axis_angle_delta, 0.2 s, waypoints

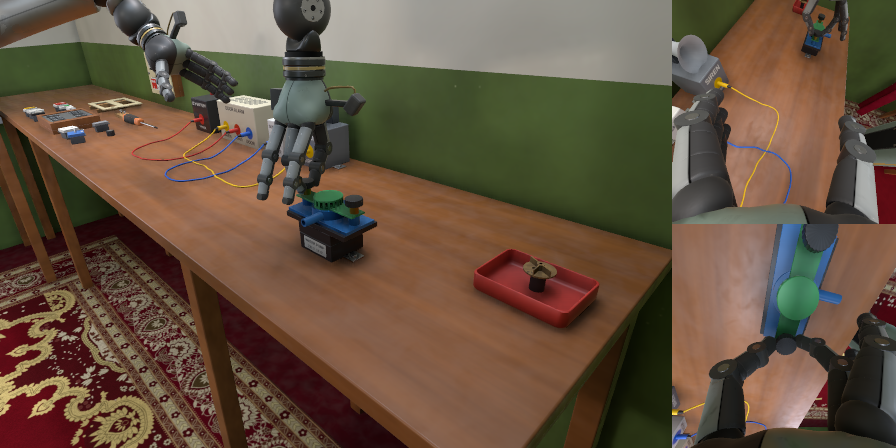R 514 -46 98, -7 -4 -100, -89 -44 9, 18, tips 0 -17 144, 23 85 142, 0 19 147, -23 82 143. L 485 318 191, 24 -77 -59, -93 -37 9, 126, tips 0 76 145, 23 -74 147, 0 -74 147, -23 -74 147. Base. Camera 199 -604 335, 49 75 -44, 83 -56 -5

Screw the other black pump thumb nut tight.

right position: 0.0 0.3 0.0; rotation: 0.03 0.01 -1.00 15.3; gripper: 0.3; thumb: 0.0 1.7 -0.8; index: 0.0 -0.5 0.3; middle: 0.0 -3.3 -1.6; ring: 0.0 -0.2 0.1
left position: 0.0 0.1 0.0
base: 0.0 0.0 0.0
